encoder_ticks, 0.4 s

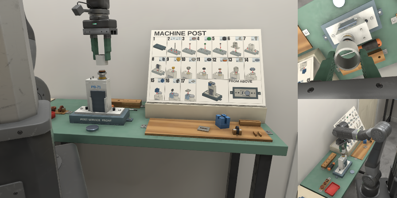R joints 39 4 100 0 75 13, 268 -251 234, 0 0 -100, 78 62 0, 41. Torso joints 384. Camera -490 -96 303, 88 -39 -28, -40 -91 -1
2489,2099,3187,2048,2907,2192,41,384

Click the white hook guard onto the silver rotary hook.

2487,2098,3199,2048,2895,2193,32,384
